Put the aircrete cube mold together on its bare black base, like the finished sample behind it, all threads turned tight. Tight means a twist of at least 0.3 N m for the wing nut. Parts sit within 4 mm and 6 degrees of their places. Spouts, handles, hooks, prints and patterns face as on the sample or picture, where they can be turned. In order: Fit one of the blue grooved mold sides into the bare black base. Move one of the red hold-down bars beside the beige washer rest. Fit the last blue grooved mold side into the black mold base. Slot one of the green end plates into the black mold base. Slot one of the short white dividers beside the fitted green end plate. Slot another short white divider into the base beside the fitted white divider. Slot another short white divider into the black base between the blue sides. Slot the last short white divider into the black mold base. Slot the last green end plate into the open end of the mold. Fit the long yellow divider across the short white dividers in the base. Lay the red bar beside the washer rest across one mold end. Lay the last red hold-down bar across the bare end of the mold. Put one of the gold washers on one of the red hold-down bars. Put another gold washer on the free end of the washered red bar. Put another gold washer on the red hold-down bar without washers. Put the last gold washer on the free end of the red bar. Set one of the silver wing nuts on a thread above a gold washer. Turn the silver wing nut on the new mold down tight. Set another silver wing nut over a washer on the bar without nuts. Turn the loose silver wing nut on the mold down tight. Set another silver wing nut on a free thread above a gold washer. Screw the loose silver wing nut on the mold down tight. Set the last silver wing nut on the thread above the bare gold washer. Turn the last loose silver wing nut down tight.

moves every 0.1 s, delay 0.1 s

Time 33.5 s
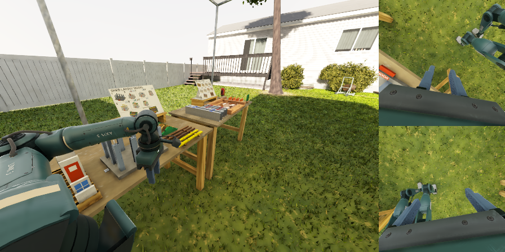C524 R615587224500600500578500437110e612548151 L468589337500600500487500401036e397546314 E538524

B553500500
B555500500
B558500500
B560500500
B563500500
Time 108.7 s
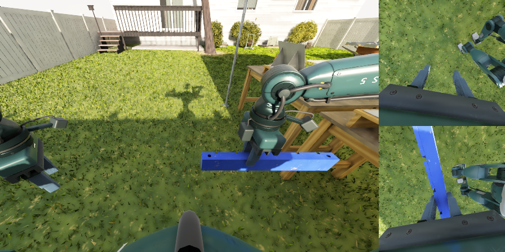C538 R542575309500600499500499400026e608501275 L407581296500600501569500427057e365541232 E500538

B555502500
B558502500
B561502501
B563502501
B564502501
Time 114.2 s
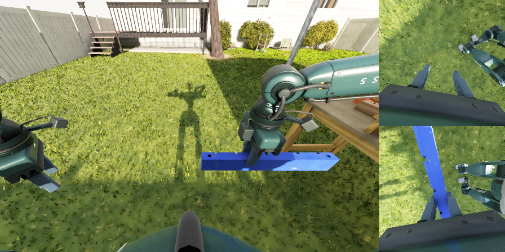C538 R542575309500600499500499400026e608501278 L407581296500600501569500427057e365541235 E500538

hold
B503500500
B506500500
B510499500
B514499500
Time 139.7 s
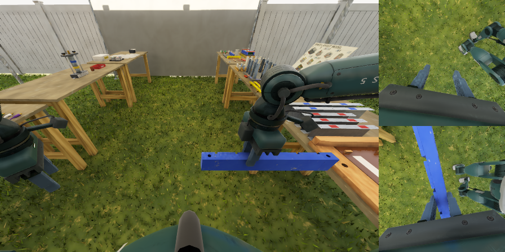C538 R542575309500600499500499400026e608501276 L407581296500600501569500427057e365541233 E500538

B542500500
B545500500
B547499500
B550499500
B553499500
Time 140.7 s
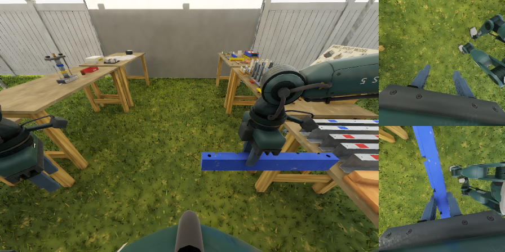C538 R542575309500600499500499400026e608501275 L407581296500600501569500427057e365541231 E500538

B566499500
B568499500
B570499500
B571499499
B573499499
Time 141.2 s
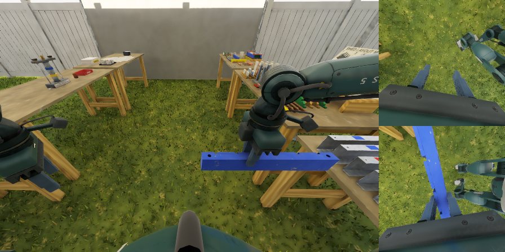C538 R542575309500600499500499400026e608501274 L407581296500600501569500427057e365541231 E500538

B574499500
B575499500
B575499500
B577499500
B576499500
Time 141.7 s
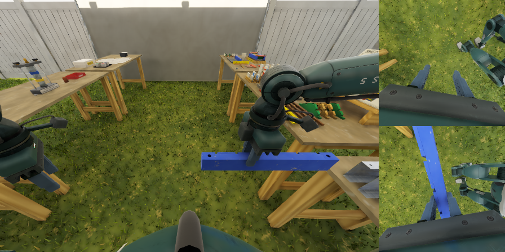C538 R542575309500600499500499400026e608501274 L407581296500600500569500427057e365541231 E500538

B577499500
B577499500
B578499500
B577499500
B576499500
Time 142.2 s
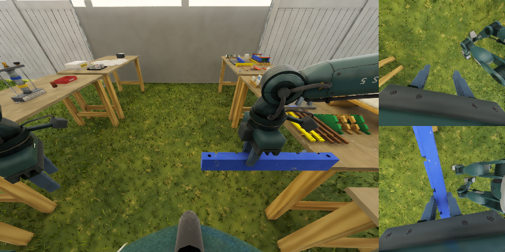C538 R542575309500600499500499400026e608501274 L407581295500600500569500427057e365541230 E500538

B576499500
B576499500
B575499500
B574499500
B572499500
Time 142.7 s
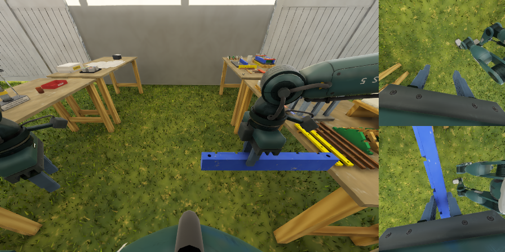C538 R542575309500600499500499400026e608501274 L407581295500600500569500427057e365541230 E500538

B570499500
B570499500
B569499500
B567499500
B564499500
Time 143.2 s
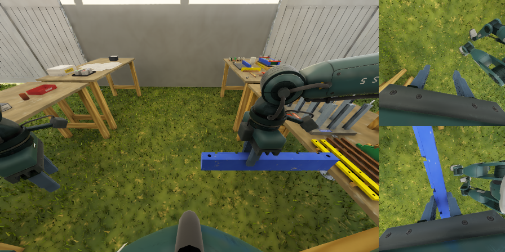C538 R542575309500600499500499400026e608501274 L407581295500600500569500427057e365541231 E500538

B562499500
B560499500
B558499499
B555499499
B552499500
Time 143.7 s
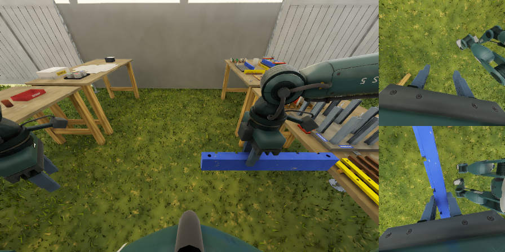C538 R542575309500600499500499400026e608501275 L407581295500600500569500427057e365541231 E500538

B550499501
B548500500
B545500500
B541499500
B538499500
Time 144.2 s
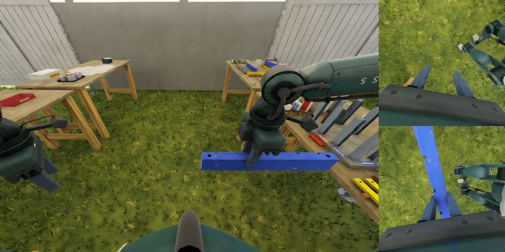C538 R542575309500600499500499400026e608501275 L407581295500600500569500427057e365541232 E500538

B535499500
B532500500
B528500500
B525500500
B521499500
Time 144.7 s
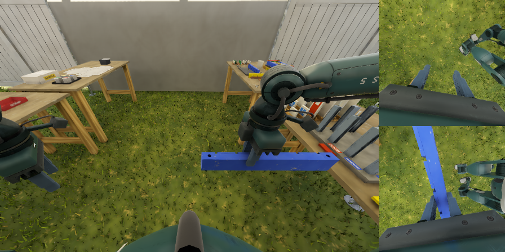C538 R542575309500600499500499400026e608501277 L407581295500600500569500427057e365541233 E500538

B518500500
B515500500
B512500500
B508500500
hold
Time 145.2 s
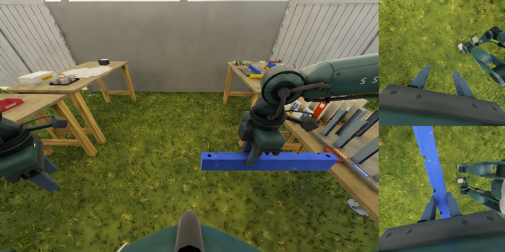C538 R542575309500600499500499400026e608501277 L407581295500600500569500427057e365541234 E500538

B502500500
B503500500
B507500500
B511500500
B515500499
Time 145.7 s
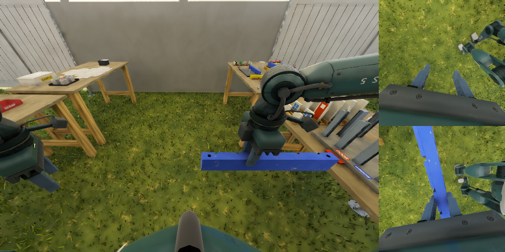C538 R542575309500600499500499400026e608501278 L407581296500600501569500427057e365541234 E500538

B518500499
B521500500
B525500500
B528500500
B531500500
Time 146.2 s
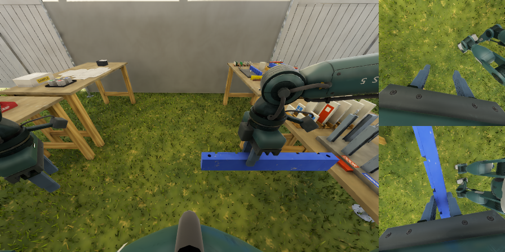C538 R542575309500600499500499400026e608501277 L407581296500600501569500427057e365541233 E500538

B535501500
B539501499
B541500499
B544500500
B547500500
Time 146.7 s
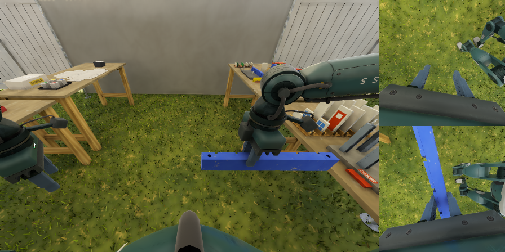C538 R542575309500600499500499400026e608501276 L407581295500600500569500427057e365541232 E500538

B550501499
B552501499
B555501499
B558500500
B561500500
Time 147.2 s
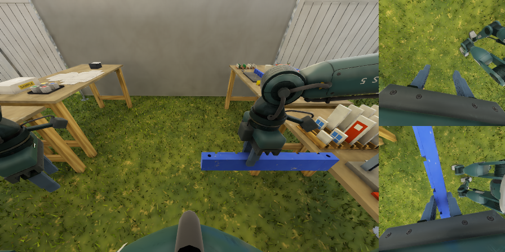C538 R542575309500600499500499400026e608501275 L407581296500600501569500427057e365541232 E500538

B563501499
B564501499
B566501499
B568500499
B569500499
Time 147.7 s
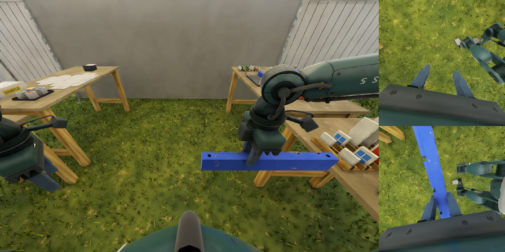C537 R542575309500600500500500400026e608501275 L407581296500600501569500427057e365541231 E500538

B571501500
B573501500
B574501499
B575501499
B575501499
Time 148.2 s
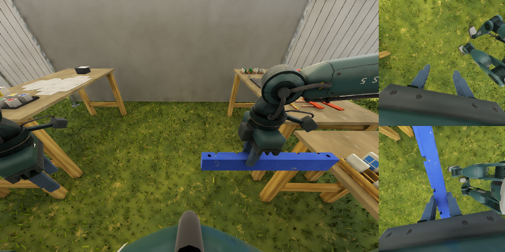C538 R542575309500600499500499400026e608501274 L407581295500600500569500427057e365541230 E500538

B576500499
B576500499
B577501499
B578501499
B577501499
